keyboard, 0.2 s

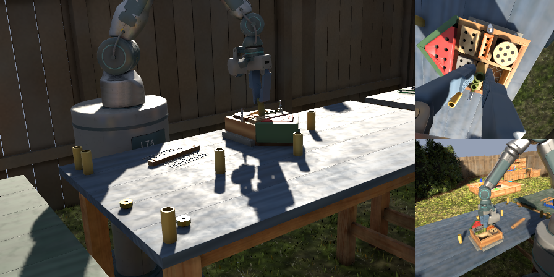R 156 308 1520, 6 99 -9, -55 11 83, 19. Base. Camera 1191, -1 28 96, 100 5 0

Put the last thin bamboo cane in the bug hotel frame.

> d1 f1 s3 i2 j2 x19
